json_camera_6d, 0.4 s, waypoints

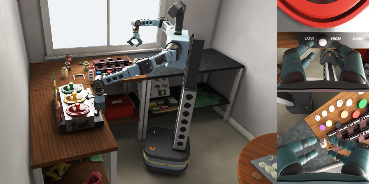R -34 -420 2222, -5 87 49, -99 -12 11, 24, tips 19 -20 109, 19 20 109, -19 20 109, -19 -20 109. L -266 126 1638, -6 87 50, -37 -48 79, 45, tips 18 31 131, 19 -31 131, -19 -30 131, -19 30 131. Base. Camera 1013, 6 -87 -49
{"right": {"position": [-0.034, -0.420, 2.222], "rotation": [-0.154, 0.480, -0.864, -0.987, -0.123, 0.108], "gripper": 0.024, "thumb": [0.019, -0.020, 0.109], "index": [0.019, 0.020, 0.109], "middle": [-0.019, 0.020, 0.109], "ring": [-0.019, -0.020, 0.109]}, "left": {"position": [-0.266, 0.126, 1.638], "rotation": [-0.927, 0.133, -0.350, -0.369, -0.484, 0.794], "gripper": 0.045, "thumb": [0.018, 0.031, 0.131], "index": [0.019, -0.031, 0.131], "middle": [-0.019, -0.030, 0.131], "ring": [-0.019, 0.030, 0.131]}, "base": [0.000, 0.000, 0.000]}

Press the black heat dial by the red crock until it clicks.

{"right": {"position": [-0.035, -0.420, 2.222], "rotation": [-0.154, 0.480, -0.864, -0.987, -0.123, 0.107], "gripper": 0.024, "thumb": [0.019, -0.021, 0.109], "index": [0.019, 0.021, 0.109], "middle": [-0.019, 0.021, 0.109], "ring": [-0.019, -0.020, 0.109]}, "left": {"position": [-0.266, 0.138, 1.646], "rotation": [-0.928, 0.132, -0.349, -0.368, -0.484, 0.794], "gripper": 0.045, "thumb": [0.018, 0.031, 0.131], "index": [0.019, -0.030, 0.131], "middle": [-0.019, -0.030, 0.131], "ring": [-0.019, 0.030, 0.131]}, "base": [0.000, 0.000, 0.000]}
